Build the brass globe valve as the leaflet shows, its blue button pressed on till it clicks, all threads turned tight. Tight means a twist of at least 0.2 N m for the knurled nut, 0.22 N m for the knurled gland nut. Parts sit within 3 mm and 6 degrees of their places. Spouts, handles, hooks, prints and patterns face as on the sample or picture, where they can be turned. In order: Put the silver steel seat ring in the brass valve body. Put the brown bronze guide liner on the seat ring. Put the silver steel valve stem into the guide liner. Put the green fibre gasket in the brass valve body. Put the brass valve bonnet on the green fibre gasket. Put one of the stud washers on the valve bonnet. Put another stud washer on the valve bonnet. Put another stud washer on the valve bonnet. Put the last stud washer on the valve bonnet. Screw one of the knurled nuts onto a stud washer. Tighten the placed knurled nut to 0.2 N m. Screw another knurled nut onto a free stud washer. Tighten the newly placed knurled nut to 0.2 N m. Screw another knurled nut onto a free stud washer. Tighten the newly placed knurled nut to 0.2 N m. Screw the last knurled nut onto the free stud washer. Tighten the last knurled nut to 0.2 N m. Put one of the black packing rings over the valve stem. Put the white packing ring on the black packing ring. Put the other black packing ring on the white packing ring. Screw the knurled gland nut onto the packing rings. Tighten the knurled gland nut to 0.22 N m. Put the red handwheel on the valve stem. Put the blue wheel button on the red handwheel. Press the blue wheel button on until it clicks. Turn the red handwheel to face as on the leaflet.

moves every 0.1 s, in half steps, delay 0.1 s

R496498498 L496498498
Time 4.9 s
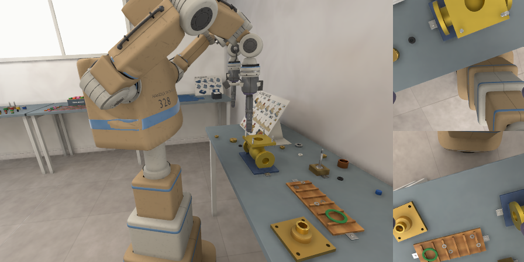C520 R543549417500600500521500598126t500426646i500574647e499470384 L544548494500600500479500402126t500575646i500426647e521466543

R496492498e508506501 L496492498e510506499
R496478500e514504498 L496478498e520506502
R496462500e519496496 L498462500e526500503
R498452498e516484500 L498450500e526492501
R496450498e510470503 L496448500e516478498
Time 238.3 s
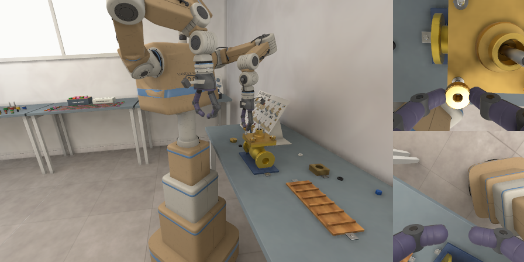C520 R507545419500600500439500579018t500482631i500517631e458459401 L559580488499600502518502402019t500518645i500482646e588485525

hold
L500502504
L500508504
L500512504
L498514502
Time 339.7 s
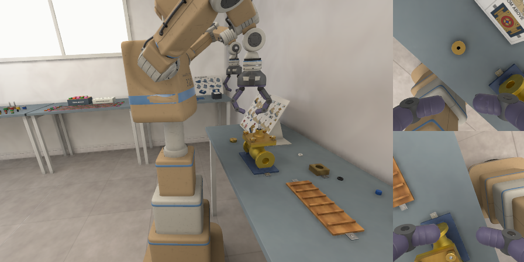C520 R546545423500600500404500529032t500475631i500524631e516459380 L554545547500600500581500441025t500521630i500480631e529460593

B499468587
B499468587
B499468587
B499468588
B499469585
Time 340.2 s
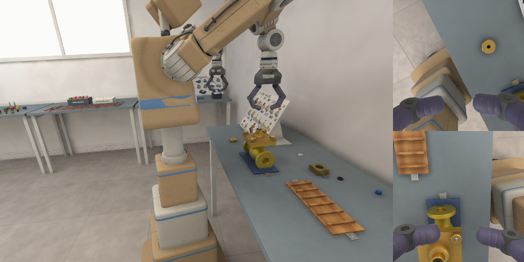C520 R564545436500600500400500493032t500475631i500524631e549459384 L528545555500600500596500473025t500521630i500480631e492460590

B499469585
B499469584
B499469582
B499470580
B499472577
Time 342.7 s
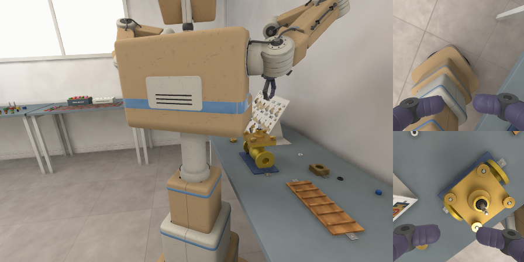C520 R584546485500600500439500420032t500475631i500524631e614460443 L469545534500600500583500556025t500521630i500480631e417459527

R550564504500524500500
R558574504502528500500
R562578503502532498500
R562578503500532498500
R560578505500532498500
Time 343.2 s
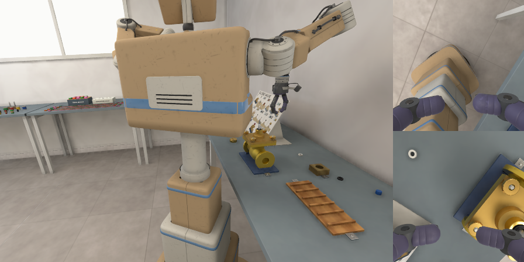C520 R599566487500600500421500439032t500475631i500524631e621472443 L469545534500600500583500556025t500521630i500480631e417460527

R560580507502532498500
R564582505502532498500
R564580505502532500500e512564503
R562578507502532500500e510572503
R562580507502532498500
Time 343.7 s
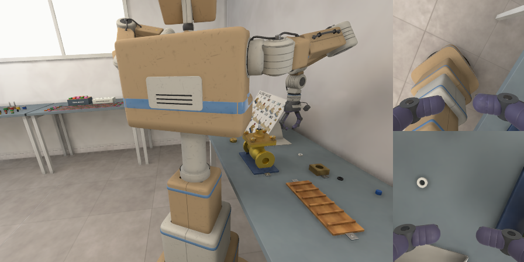C520 R614586488499600499408499462032t500475631i500524631e625488444 L469545534500600500583500556025t500521630i500480631e417460527

R560580507502532498500
R556574506502530498500
R550564506502528498500
R536546504502520498500
R522530502502512498500
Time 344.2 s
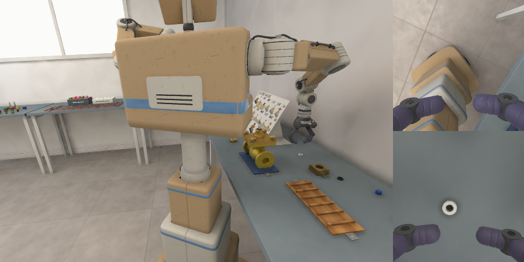C520 R631608490500600499400500491032t500475631i500524631e625503447 L469545534500600500583500556025t500521630i500480631e417460526

R508512501502506498500
hold
hold
R498496500
R498496500
R496500500
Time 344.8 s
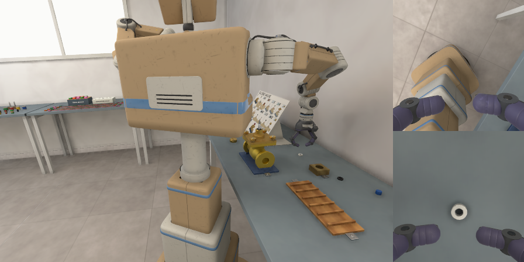C520 R633611491500600500400500495032t500475631i500524631e624507448 L469545534500600500583500556025t500521630i500480631e417460526

R496514500
R496532502
R496546502
R496550500500500500500
R496542498
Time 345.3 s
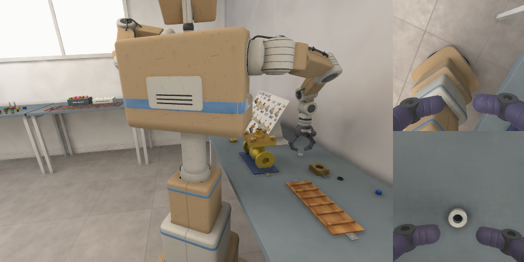C520 R633619491500600500400500495032t500475631i500524631e621512450 L469545534500600500583500556025t500521630i500480631e417460526

R498524498
R498508498
hold
hold
Rt500507500i500495500
hold
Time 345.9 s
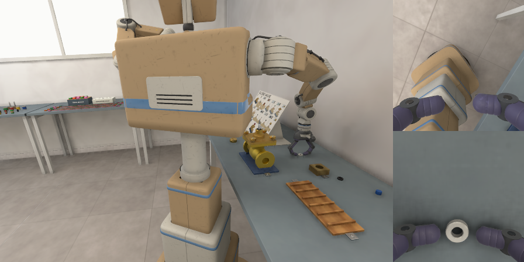C520 R633625491500600500400500495032t500475631i500524631e619517452 L469545534500600500583500556025t500521630i500480631e417460526

Ri500495500
Ri500495500
Rt500502500i500495500
Ri500495500
Rt500499499i500498499
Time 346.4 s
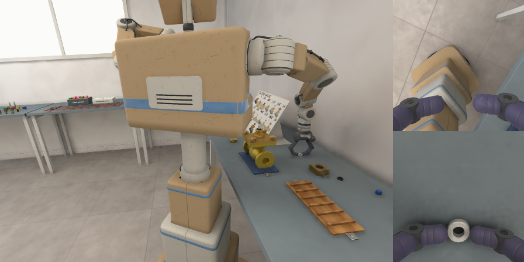C520 R633624491500600500400500495019t500482631i500517631e619517452 L469545534500600500583500556025t500521630i500480631e417460526

Rt500502498i500495497
Rt500505496i500492495
Ri500491495
R496498498t500504498i500494498
Rt500504499
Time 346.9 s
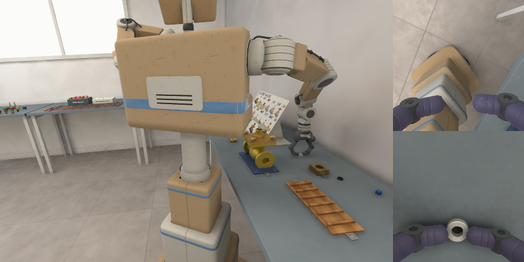C520 R633624491500600500400500495016t500483629i500515630e619517452 L469545534500600500583500556025t500521630i500480631e417460526

Rt500505498i500493497
Rt500506498i500492497
hold
R498496498t500506497i500491496
R496480498
R494460497
R484432496
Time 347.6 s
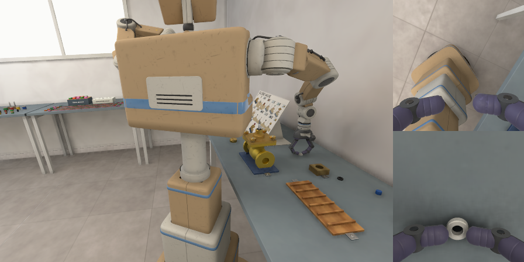C520 R633622491500600500400500495015t500483630i500515630e619516452 L469545534500600500583500556025t500521630i500480631e417460527

R471414491
R453410487
R437414485
R425416484
R423420483
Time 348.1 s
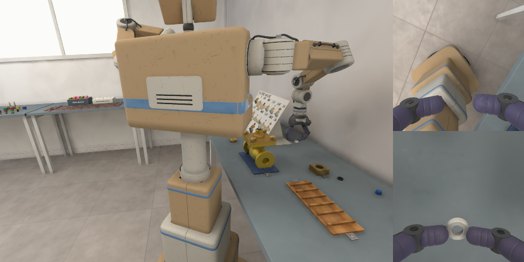C520 R622601489501600501400501495015t500483630i500515630e626502444 L469545534500600500583500556025t500521630i500480631e417460526

R424422481
R420420481
R420420481e491446511
R422422481e482436520
R422422481e475426521
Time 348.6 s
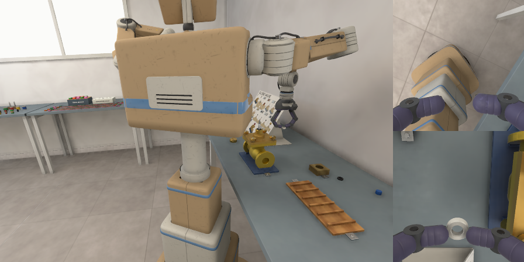C520 R602581485501600501400501495015t500483630i500515630e627491442 L469545534500600500583500556025t500521630i500480631e417459527

R419420483e469426523
R419420483e464424520
R422424481e462432518
R428434482e466446516
R436450483e470462517
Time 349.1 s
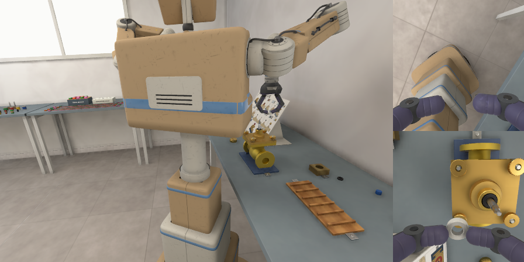C520 R582561481501600501400501495015t500483630i500515630e619472446 L469545534500600500583500556025t500521630i500480631e417460527

R451486486e477486524
R463518490
R480532496
R492532497
R498520496
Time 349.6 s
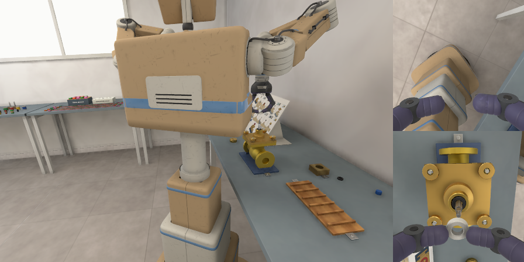C520 R572562479500600500400500495015t500483630i500515630e613468452 L469545534500600500583500556025t500521630i500480631e417459527

hold
hold
Rt500507497i500490495
R498500500
R498512500506500501500
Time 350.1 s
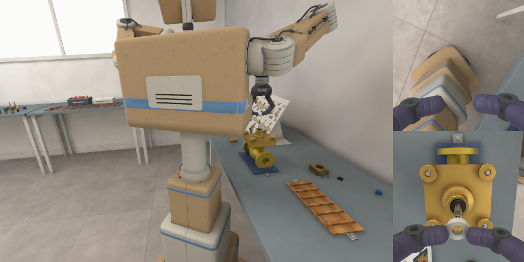C520 R572563478500600500400500495015t500483630i500515630e613470453 L469545534500600500583500556025t500521630i500480631e417459527

R498526498512500501500
R498530496512500501500
R498530498510500499500
R498532498
R498532498
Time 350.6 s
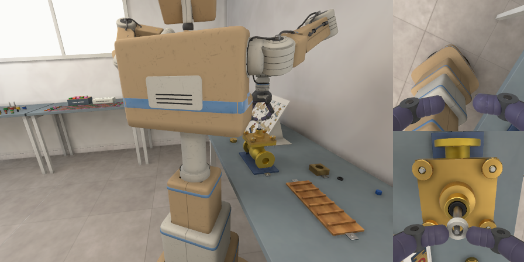C520 R572571479500600508400500495015t500483630i500515630e615475454 L469545534500600500583500556025t500521630i500480631e417459527

R498532498
R498534498
R498528498
R498522498
R498518498
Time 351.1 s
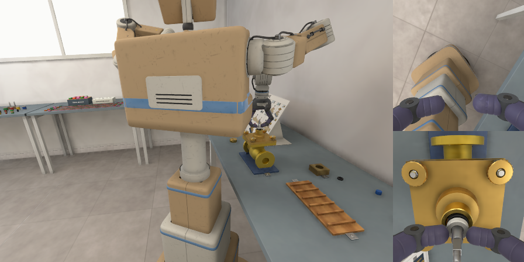C520 R572578479500600508400500495015t500483630i500515630e615482457 L469545534500600500583500556025t500521630i500480631e417459527

R498516498
R498512498
hold
hold
R500502498t500503499i500495498e500496500
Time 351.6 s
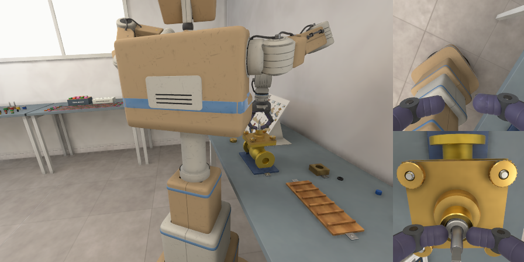C520 R572581479500600508400501495016t500482629i500515629e615484458 L469545534500600500583500556025t500521630i500480631e417459527

R500498498t500500501i500499500
Rt500498500i500502500
Rt500496500i500504500
hold
hold
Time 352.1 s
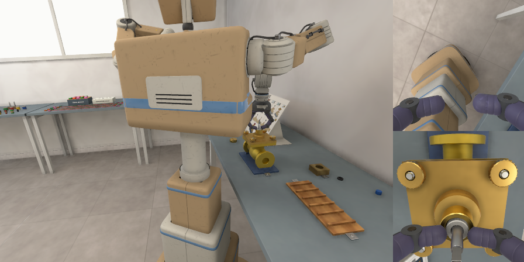C520 R572581479500600508400500495020t500481629i500517629e615483458 L469545534500600500583500556025t500521630i500480631e417459527

hold
Rt500498500
R498494498
R498478496t500498501
R500458496t500501501i500501501
R511440491
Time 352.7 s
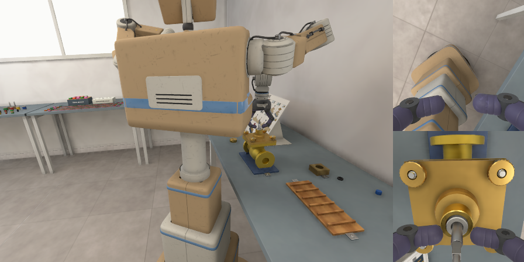C520 R572578479500600508400500495025t500477630i500518630e615482458 L469545534500600500583500556025t500521630i500480631e417459527

R526432483t500498500i500505501
R546456471498498500500
R565490459498494500500
R576524452498492500500i500502500
R582544449496492500500e548546417
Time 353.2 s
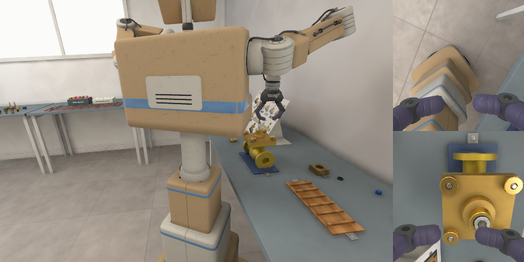C520 R583569472499600508400500492031t500476630i500523631e623476443 L469545534500600500583500556025t500521630i500480631e417459527

R584554449496492500500e538550416
R582554449498490498500
R580554449498490498500
R580554449496490498500
R580554449496490498500
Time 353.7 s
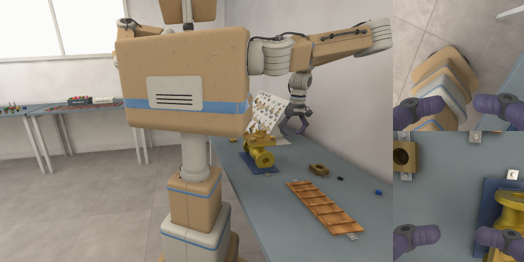C520 R605584459498600505401499484032t500475630i500524631e633490418 L469545534500600500583500556025t500521630i500480631e417459527

R582554449498490498500e502548428
R580552451498492498500e497538439
R580552451498492498500e493530453 Le504500500
R582554451498490498500
R580552451498490498500
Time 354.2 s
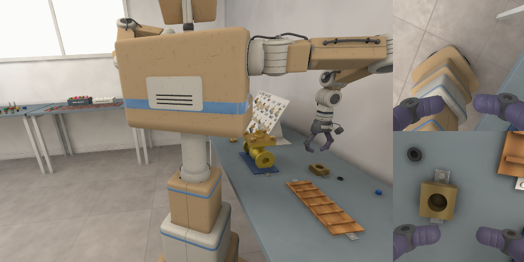C520 R628599446498600502403499476032t500475630i500524631e633500400 L469545534500600500583500556025t500521630i500480631e417460526

R576550454498492496500
R569544459498492496500
R552532470498494498500
R532520479500496498500
R513508489
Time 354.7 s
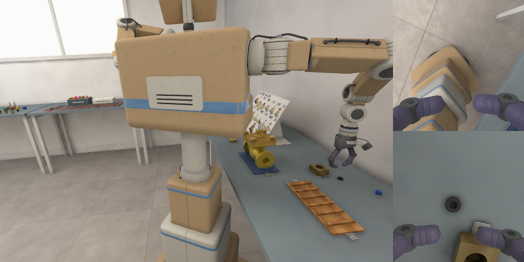C520 R646611435499600500405499470032t500475630i500524631e632503397 L469545534500600500583500556025t500521630i500480631e417459527

R502500496
hold
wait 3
R496496500
R496494502
hold
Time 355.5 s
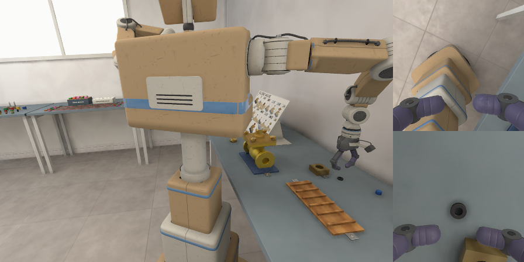C520 R647612434500600500405500469032t500475630i500524631e632504397 L469545534500600500583500556025t500521630i500480631e417459527

R496496500
hold
hold
R498514498
R496534498
R496548498e501526526
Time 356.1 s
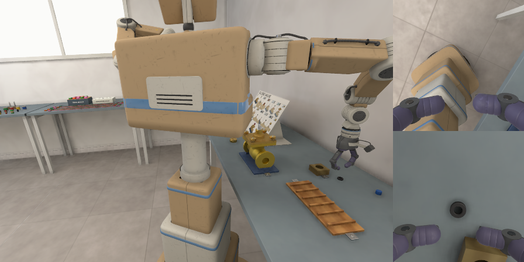C520 R647613435500600500405500469032t500475630i500524631e632504398 L469545534500600500583500556025t500521630i500480631e417459527

R498550498e501530528
R496540496e500524522
R496522498
hold
hold
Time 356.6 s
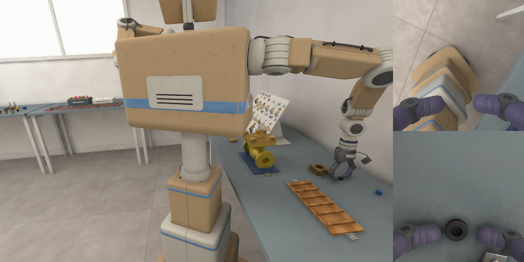C520 R646624434500600500405500469032t500475630i500524631e632510404 L469545534500600500583500556025t500521630i500480631e417459527

R498496500
Rt500506500i500495500
hold
Ri500495500
Rt500502500i500495500
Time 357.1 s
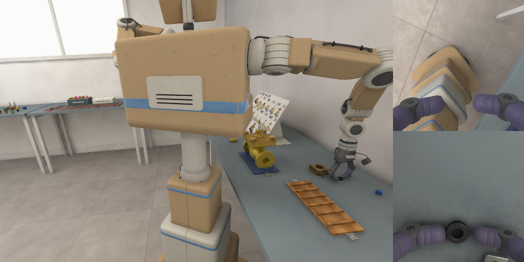C520 R646625434500600500405500469023t500481630i500520631e632510404 L469545534500600500583500556025t500521630i500480631e417459527

Rt500502500i500495500
Rt500502500i500495500
Rt500499499i500499499
Rt500501498i500496497
Rt500504497i500492495
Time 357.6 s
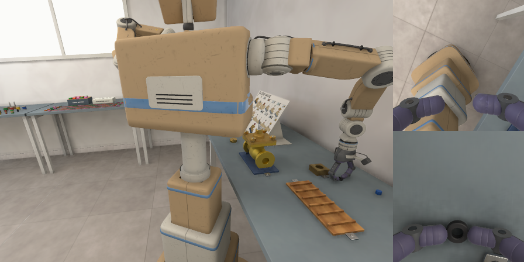C520 R646625434500600500405500469018t500482630i500516631e632510404 L469545534500600500583500556025t500521630i500480631e417459527

Rt500506498i500491496
Rt500506498i500491497
Rt500506498
Rt500506498i500490496
hold
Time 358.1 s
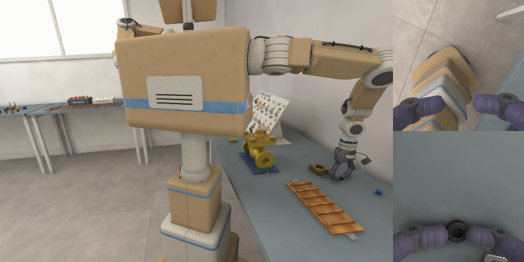C520 R646625434500600500405500469016t500482629i500515630e632510404 L469545534500600500583500556025t500521630i500480631e417459527

hold
R496482500
R490462503
R472446515
R451434527
R434432535
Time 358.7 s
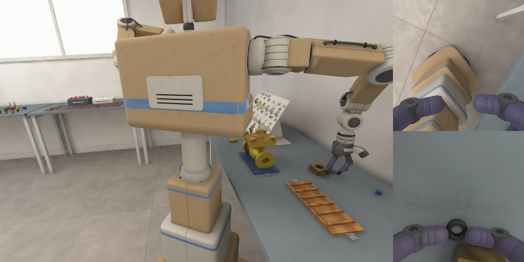C520 R643617437500600501405500469015t500482630i500514631e632507400 L469545534500600500583500556025t500521630i500480631e417459527

R425432542
R423436544
R423438544
R420436545
R420434545
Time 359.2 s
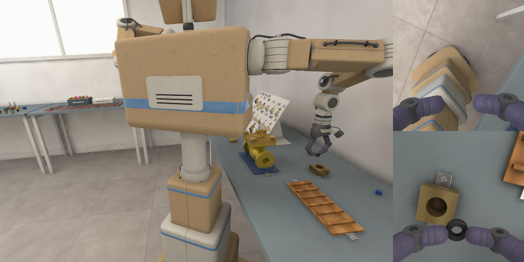C520 R624600448500600501405501469015t500482630i500514631e633503401 L469545534500600500583500556025t500521630i500480631e417459527

R421436543498498502500e506478569
R423438542e501468577
R423436542e494454586 Le502498500
R419434543e485436595
R421436543e475422594
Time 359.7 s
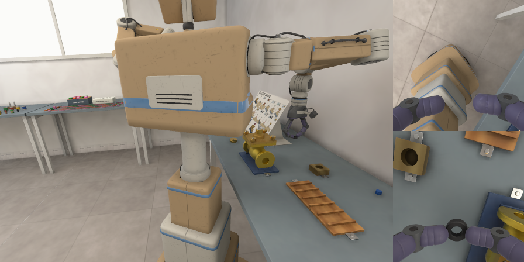C520 R604583460500600500405500468015t500482630i500514631e633496418 L469545534500600500583500556025t500521630i500480631e417459527

R421436543e466422591
R421436543e459432582
R421436543e456442574
R425438540e453450563
R431444539e452456555
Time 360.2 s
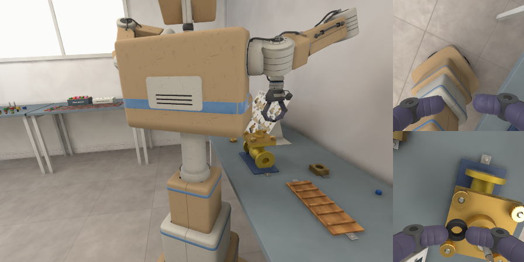C520 R583567471500600500405500469015t500482630i500514631e624478441 L469545534500600500583500556025t500521630i500480631e417459526

R444464530
R457484521
R475506511
R490520503
R498516500
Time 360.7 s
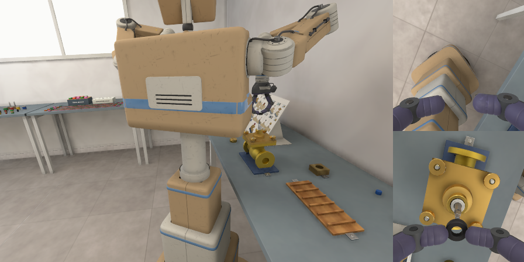C520 R572562478500600499405500469015t500482630i500514631e614471452 L469545534500600500583500556025t500521630i500480631e417459526

R500506498
hold
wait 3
R500498496
R502498496
hold
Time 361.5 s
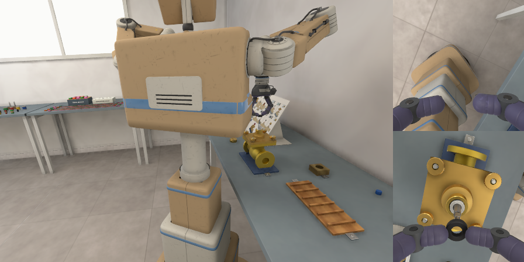C520 R572564478500600500405500469015t500482630i500514631e614473453 L469545534500600500583500556025t500521630i500480631e417459526

hold
hold
R496514498502500500500
R496530498504500498500
R496534498504500498500
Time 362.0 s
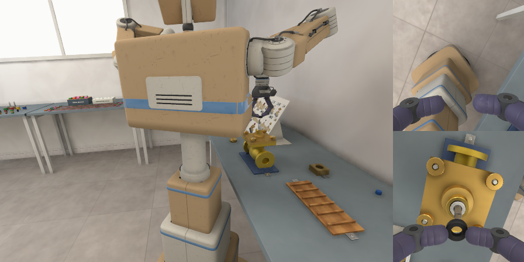C520 R572565478500600500405500469015t500482630i500514631e615474454 L469545534500600500583500556025t500521630i500480631e417459526

R498530498504500500500
R498530498
R500534496
R500534496
R500530496
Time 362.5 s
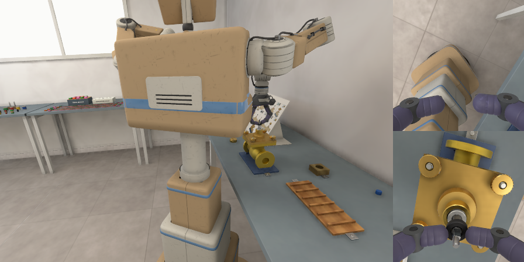C520 R572575478500600502405501469015t500482630i500514630e615481457 L469545534500600500583500556025t500521630i500480631e417459526

R500526496
R500522496
R500520496
R500518498
R500514498
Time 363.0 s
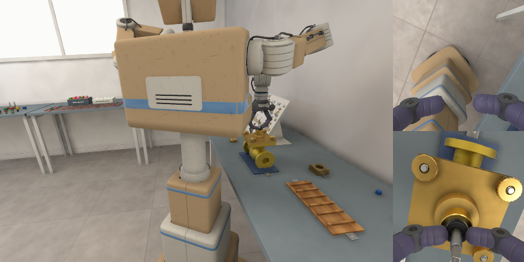C520 R572580478500600503405501469016t500482629i500514630e615485458 L469545534500600500583500556025t500521630i500480631e417459526

Ri500492497
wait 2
R500502496t500502499i500496499
R500498496t500499500i500499500e496494502
Rt500498500i500502500
R500498496t500497500i500503500
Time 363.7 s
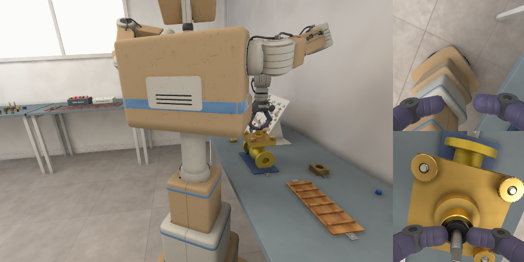C520 R572581478500600503405501469016t500482628i500515629e615485459 L469545534500600500583500556025t500521630i500480631e417459526

hold
hold
hold
hold
R498482498
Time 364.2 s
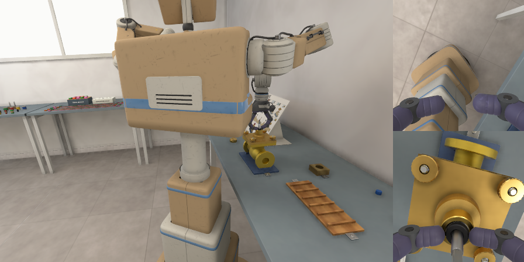C520 R572581478500600502405501469021t500479628i500517629e615485459 L469545534500600500583500556025t500521630i500480631e417459526

R498466498t500500501i500502501
R498462498i500503501
R498466498t500500501
R498478498t500500501i500502501
hold
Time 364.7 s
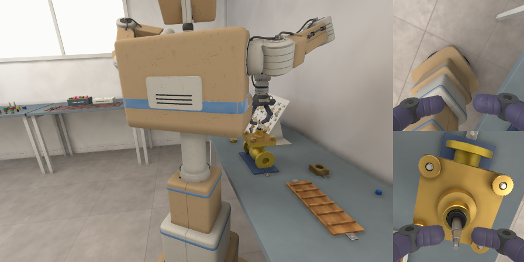C520 R572574478500600503405501469024t500479629i500520630e615480457 L469545534500600500583500556025t500521630i500480631e417459526

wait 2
Rt500498502i500502502
Rt500487511i500513511
Rt500468517i500533517
Rt500457514i500541514
R500498498t500466506i500536506
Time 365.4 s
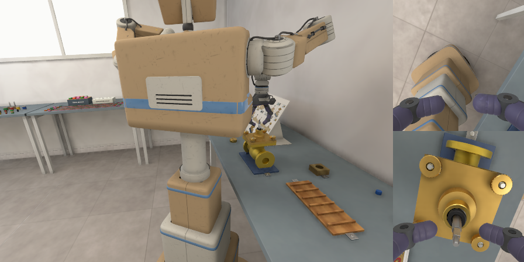C520 R572573478500600502405501469053t500465642i500534642e615480457 L469545534500600500583500556025t500521630i500480631e417459526

Rt500478499i500523499
Rt500489498i500512498
hold
Rt500498499
R498492498
